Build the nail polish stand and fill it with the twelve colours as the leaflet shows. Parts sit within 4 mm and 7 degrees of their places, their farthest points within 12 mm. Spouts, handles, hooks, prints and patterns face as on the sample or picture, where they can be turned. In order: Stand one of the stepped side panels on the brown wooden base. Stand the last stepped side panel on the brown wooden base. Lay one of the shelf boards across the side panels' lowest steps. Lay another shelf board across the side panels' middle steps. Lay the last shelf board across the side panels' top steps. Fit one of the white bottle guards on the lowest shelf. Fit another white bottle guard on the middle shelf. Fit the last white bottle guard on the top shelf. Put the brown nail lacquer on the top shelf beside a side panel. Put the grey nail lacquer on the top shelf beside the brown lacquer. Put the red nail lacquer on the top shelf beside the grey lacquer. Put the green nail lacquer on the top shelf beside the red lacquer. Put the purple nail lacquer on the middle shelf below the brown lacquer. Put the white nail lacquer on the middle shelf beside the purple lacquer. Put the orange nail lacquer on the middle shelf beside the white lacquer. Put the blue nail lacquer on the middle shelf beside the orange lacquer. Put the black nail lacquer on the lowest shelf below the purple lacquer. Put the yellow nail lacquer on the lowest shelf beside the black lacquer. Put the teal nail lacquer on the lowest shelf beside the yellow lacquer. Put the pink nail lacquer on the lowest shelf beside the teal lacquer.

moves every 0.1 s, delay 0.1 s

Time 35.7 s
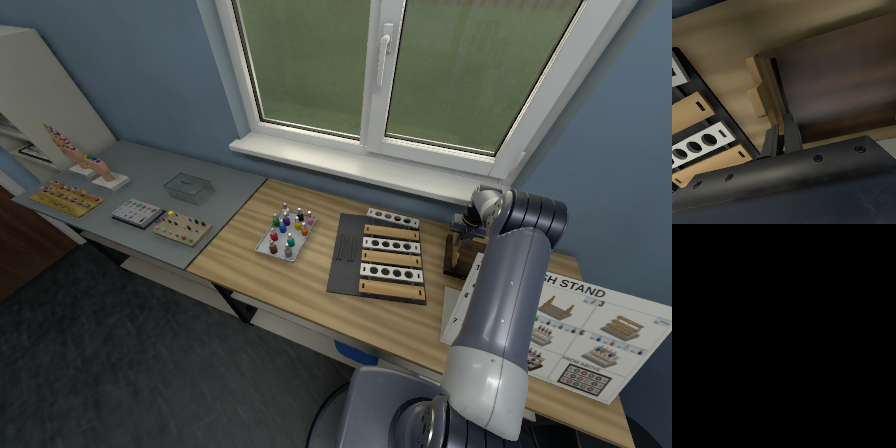C549 R612681385500600501595501467005e582577319

hold
hold
hold
R499501499
R498504498
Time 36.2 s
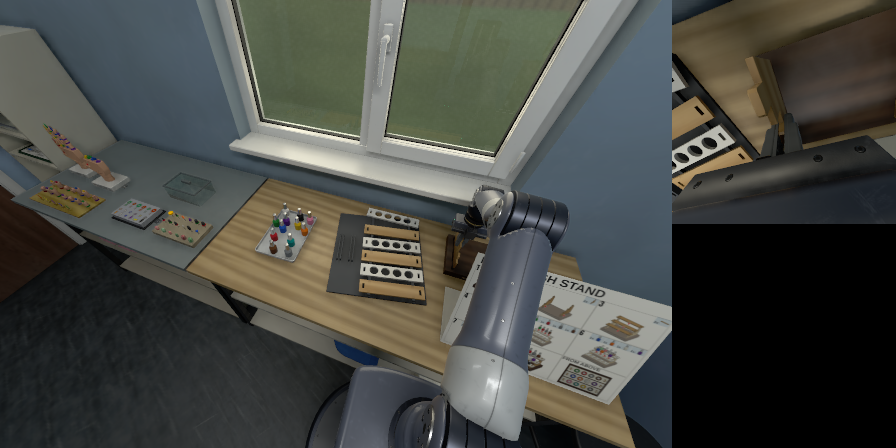C549 R613681385500600501594500466005e583578319

R498508498
R499510499
R500511500
R500511499
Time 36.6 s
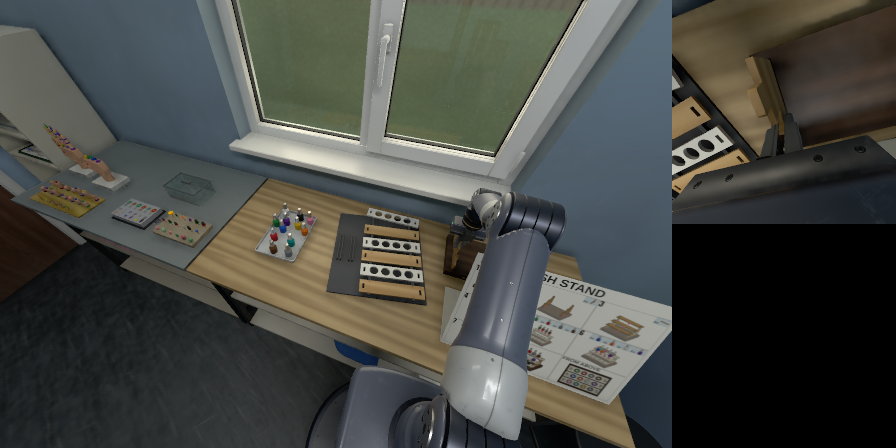C549 R613685385500600501594500466006e583580320

R500513499
R500512499
R499508499
hold
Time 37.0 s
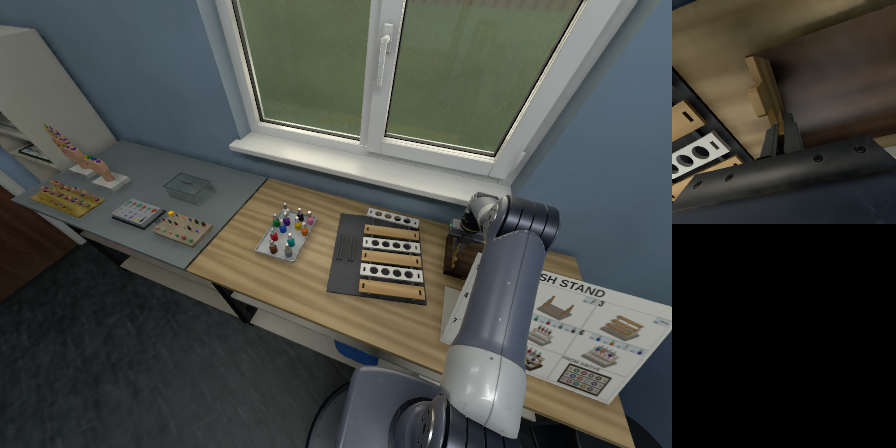C549 R613688385500600501594500466006e583582321

R499502498
R499500498
hold
hold
R500503499
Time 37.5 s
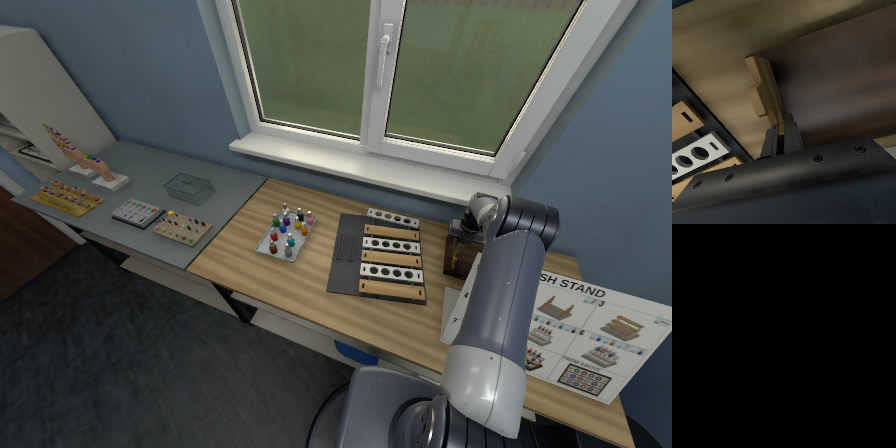C549 R613688385500600501594500466005e583582321

R500506499
R500509499501500500500
R500512499
hold
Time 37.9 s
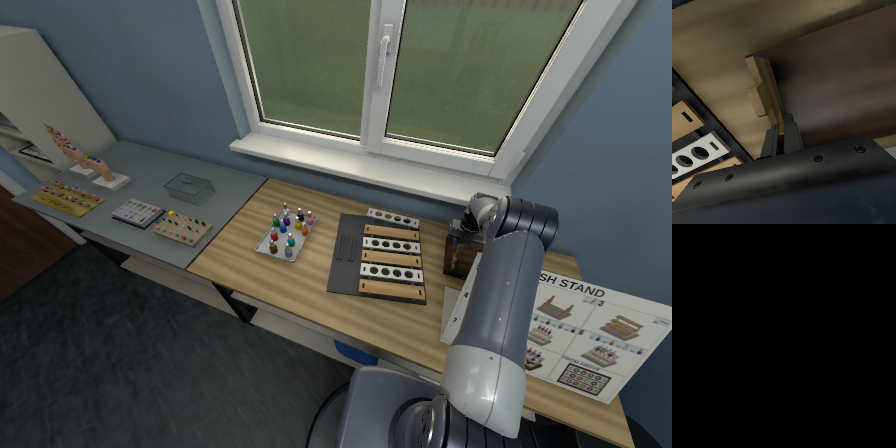C549 R613689386500600501594500466005e584582322

hold
R500507499
R500503499
R500502499
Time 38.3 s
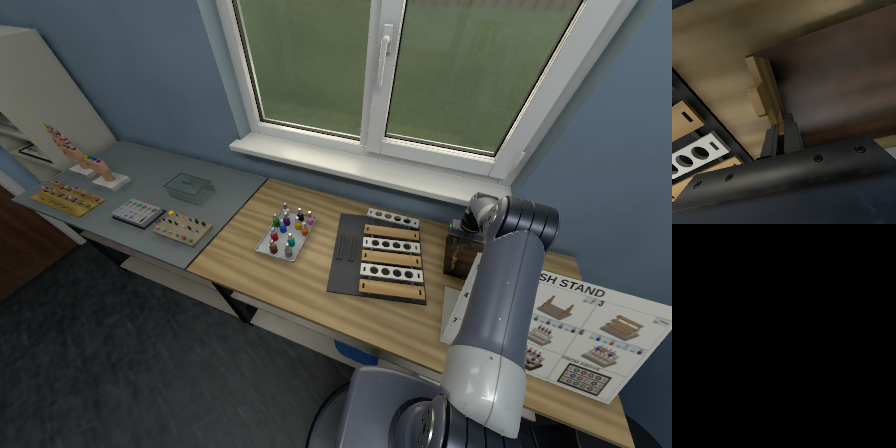C549 R613688386500600501594500466005e584582321

hold
hold
R500506500
R500509500
R500513500
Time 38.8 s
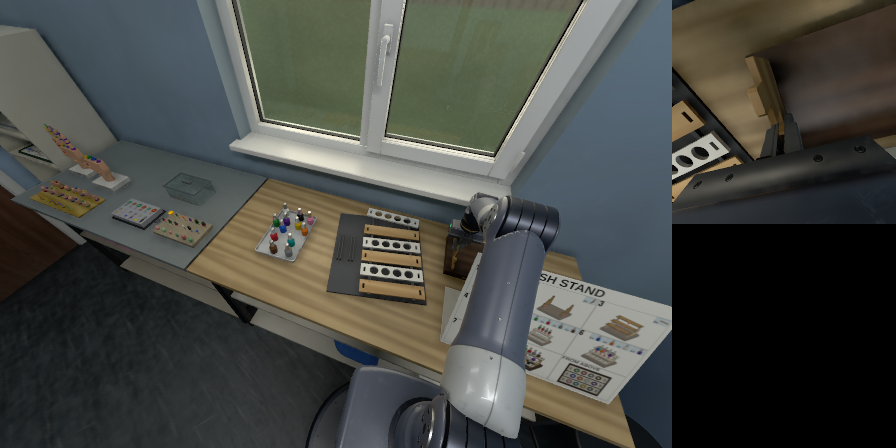C549 R613689386500600501594500466005e584582322

R500516500
R500517500
hold
R500513499
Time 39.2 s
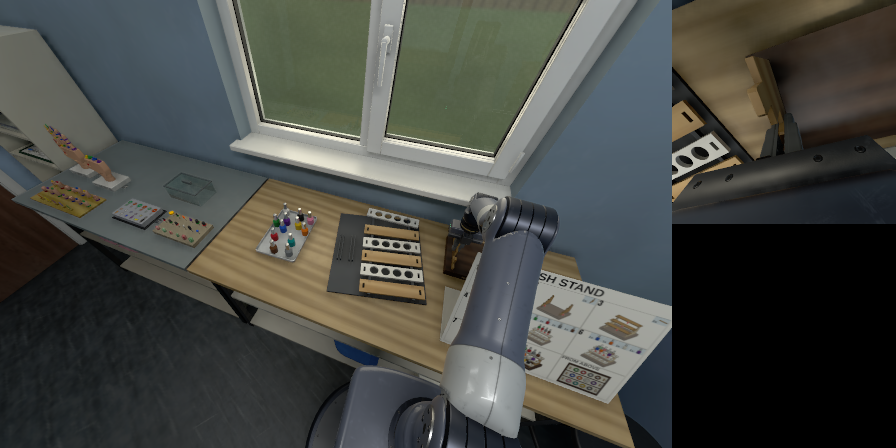C549 R613689386500600501594500466005e584583322

R500509499
R500505499
R500502499
hold
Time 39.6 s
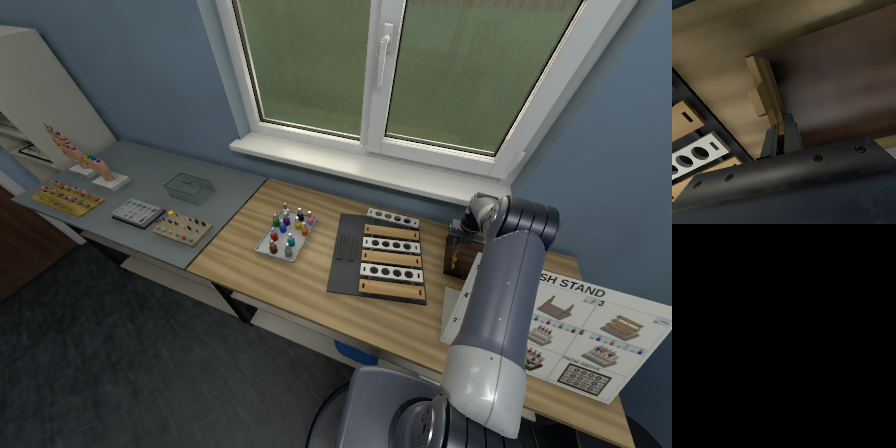C549 R613688385500600501594500466005e583582321

hold
R500502500501500500525
hold
hold
R500499499
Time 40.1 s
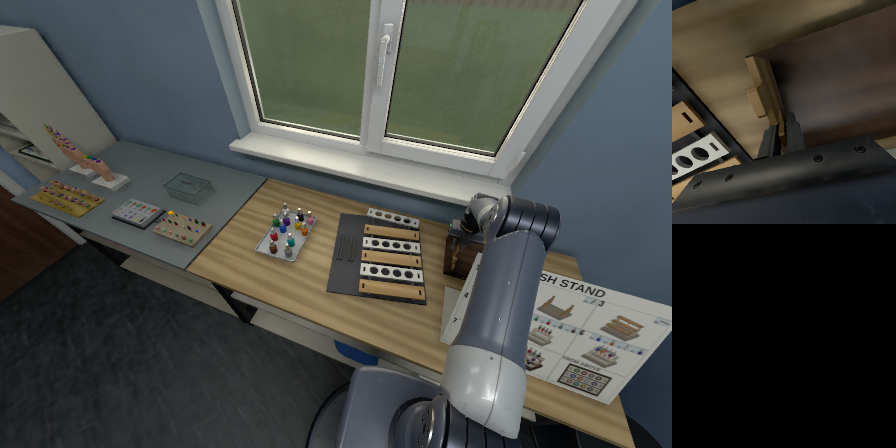C549 R613689385500600502594501466020e583582321

hold
hold
R500494499
R500485498
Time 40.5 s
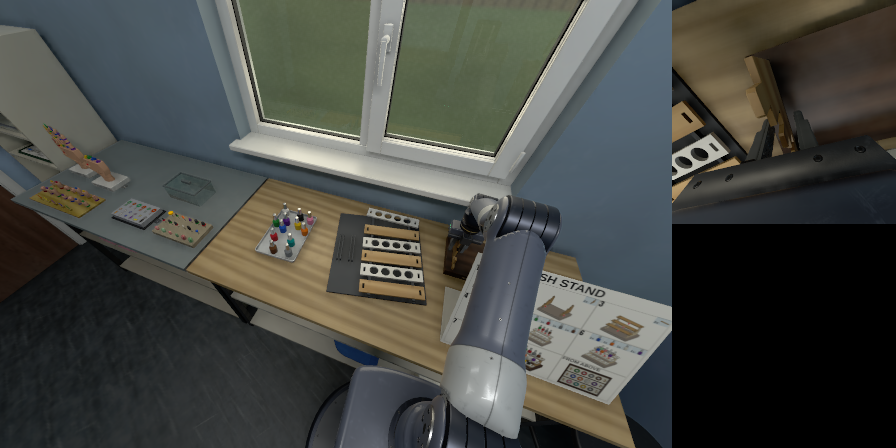C549 R613689385500600502594501466030e583582321

R496478494500502500500
R489478488500504500500
R480484480500508500525
R471493471500513500500
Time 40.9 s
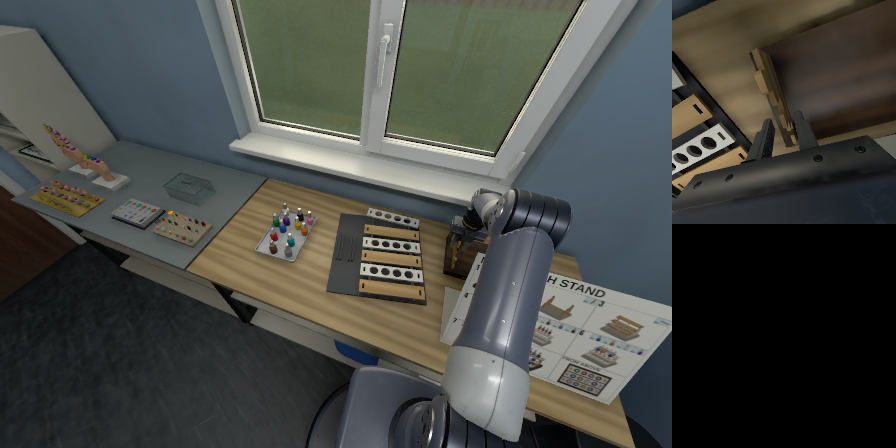C549 R611681383500600502593501463030e582574318

R464500468500517500500
R460502470499520500500
R457503473499522500500
R455503475500524501500
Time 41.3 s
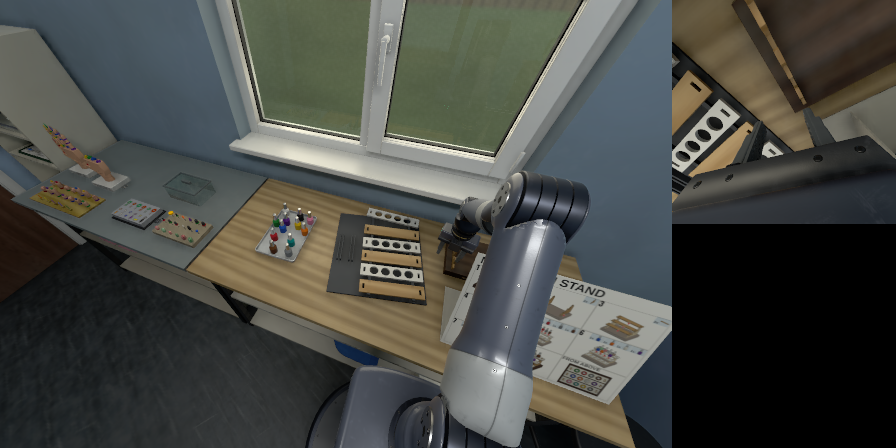C549 R594680369501600501579500438055e572560313

R454503477500525501500
R453503478500525501500
R453504480500525500500
R453504482500526500500
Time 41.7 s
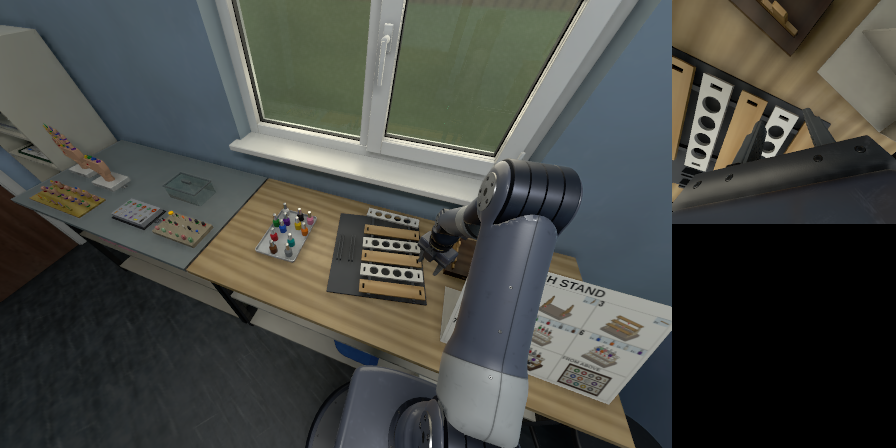C549 R576682360501600501555501416055e564555311

R453504483500526501500
R454503484500526501500
R456505485500526501500
R458507486500524501500
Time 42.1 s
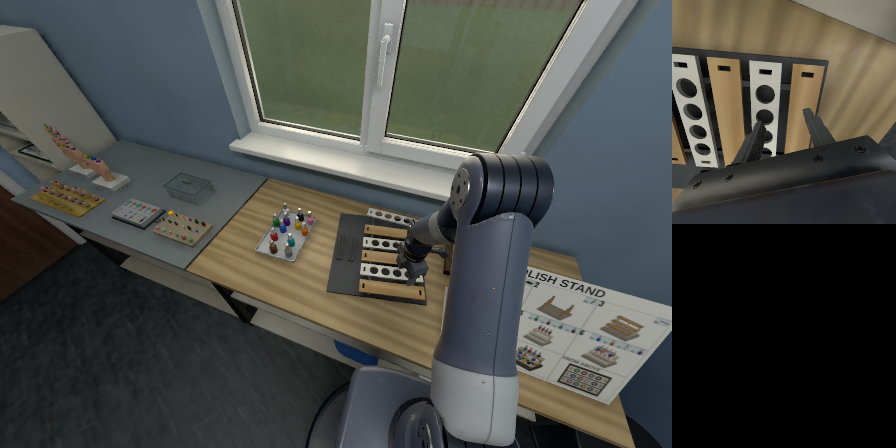C549 R553684352501600501514500401055e550551310

R466509488500520501500
R477510492500513501500
R489509496500507501500
R496504498
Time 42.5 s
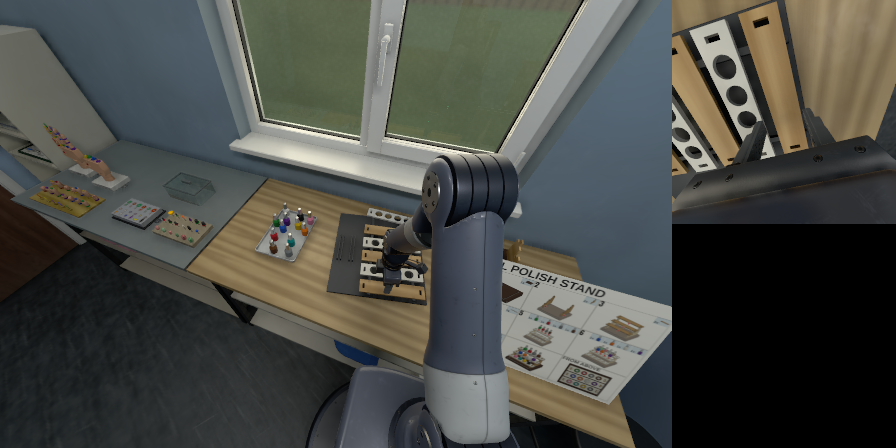C549 R541688348500600500488500401055e543553312

hold
R501499499
hold
hold
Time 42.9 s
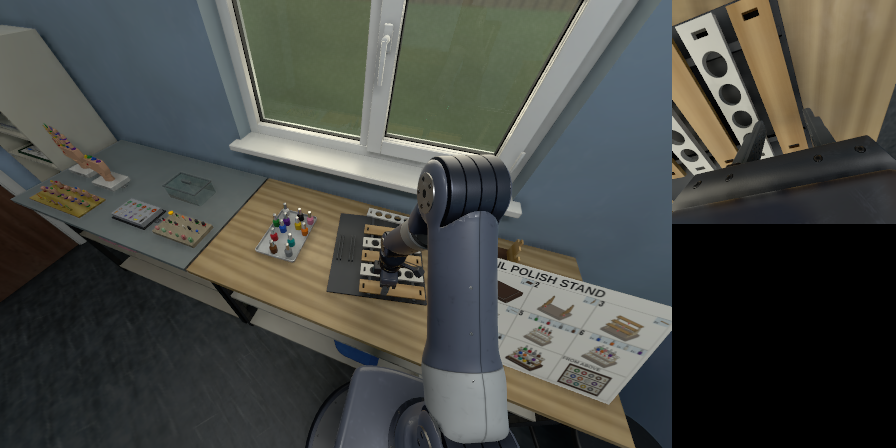C549 R540689348500600500487500401055e543553312

hold
R501499500
hold
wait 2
R501506499
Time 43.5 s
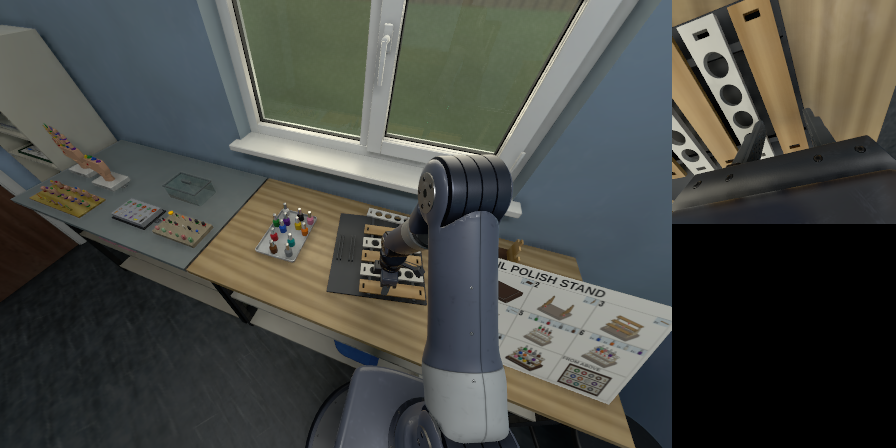C549 R540689348500600500487500401055e543553312

R501513499
R501515499
R501513499
R501511499
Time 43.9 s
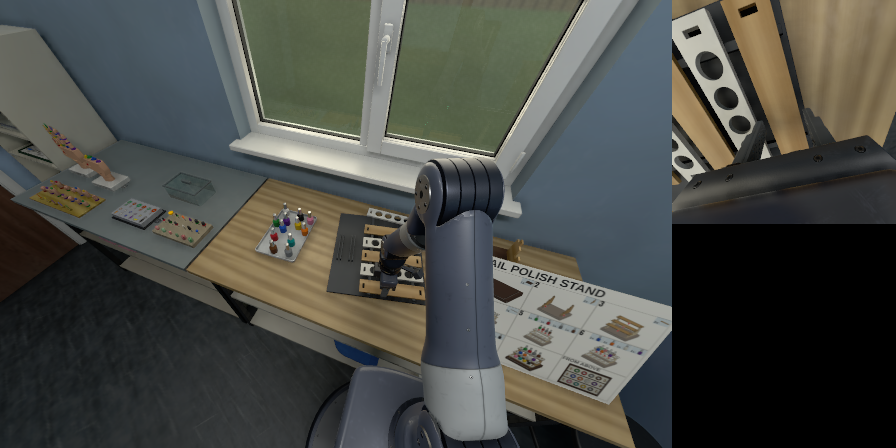C549 R540693348500600500487500401055e543556315

R500509499
R500505499
hold
hold
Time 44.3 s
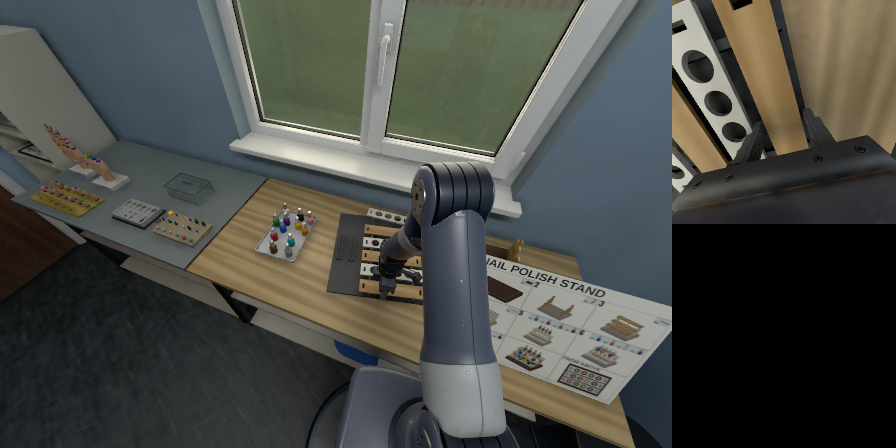C549 R540698348500600500487500401055e543560317

R500499500500500500487
hold
hold
hold
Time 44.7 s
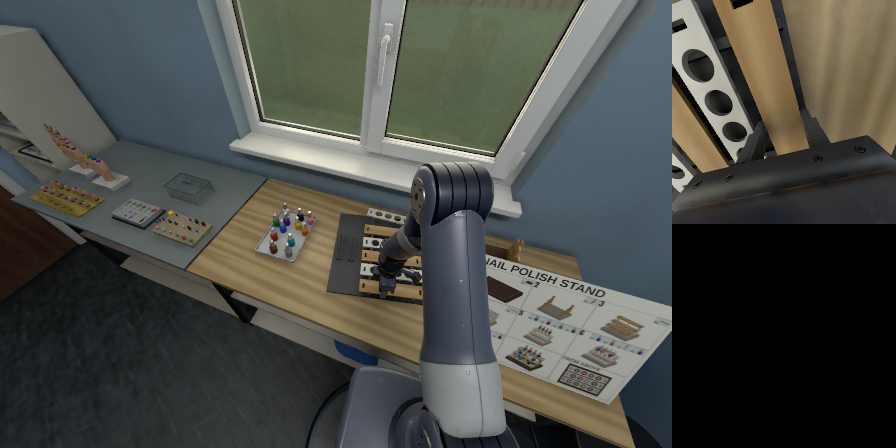C549 R540697348500600500487500401048e543560317

R501498499
R502488499
R506477500500501500500
R518471504500502500500
R531472509500502500500
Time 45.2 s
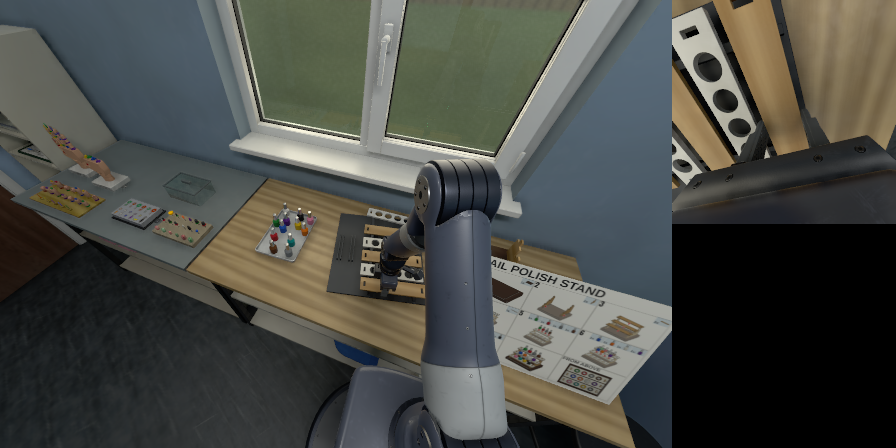C549 R541693348500600500487500401047e544556314

R543481514500503500500
R551490517500504500500
R554496516500504500500
R555497516500504499500
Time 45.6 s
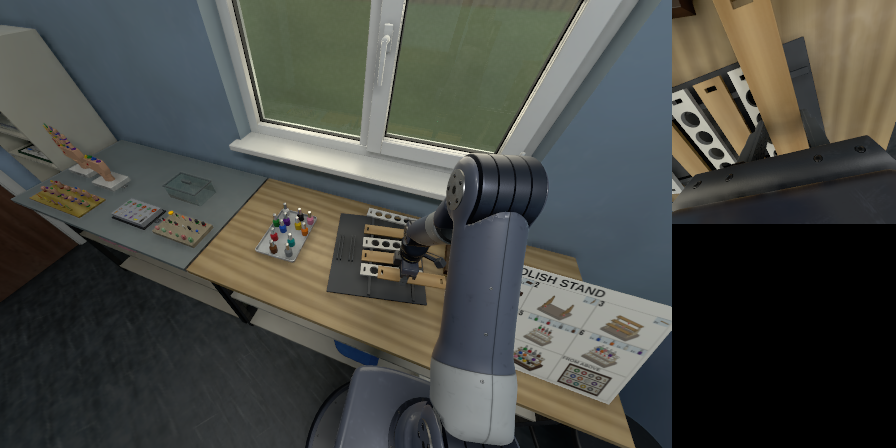C549 R561684355499600500482500402047e558553311

R555497515500504499500
R555498513500504500500
R554498511501504500500
R555498510501504499500
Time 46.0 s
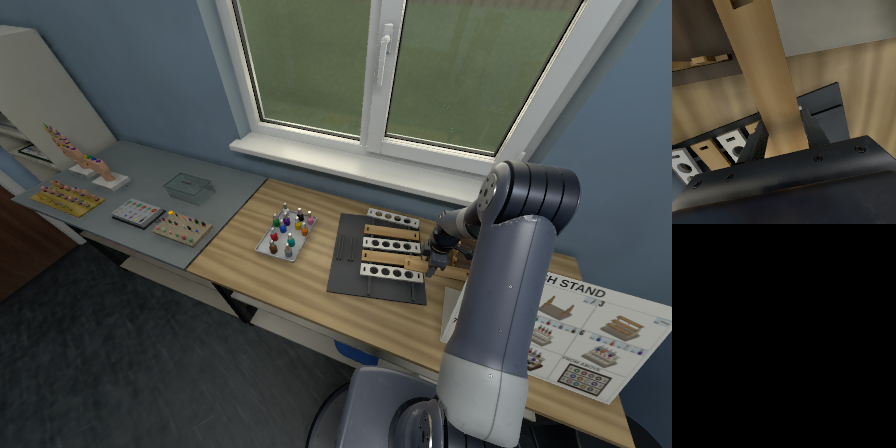C549 R585683362499600500476500403047e571558312

R556497509500504499500
R555497507500504499500
R554497505500504499500
R550497504500504500500
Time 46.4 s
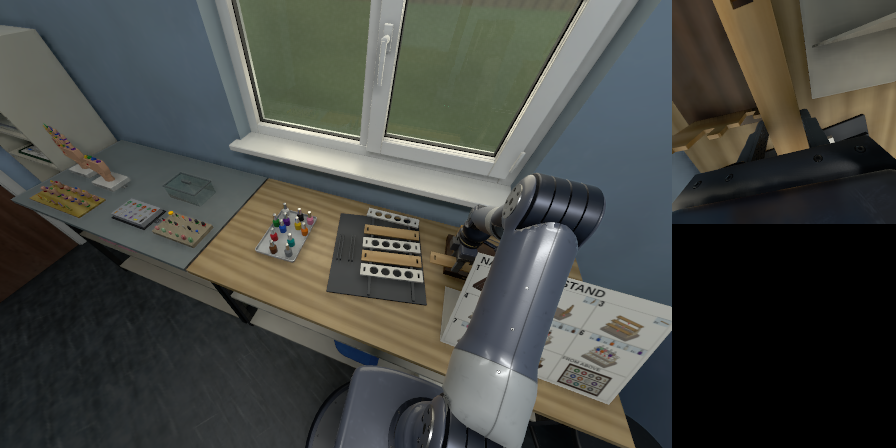C549 R609682366500600500470500405047e583565312

R538498502501503500500
R527498500
R513499499500501499500
R504499499
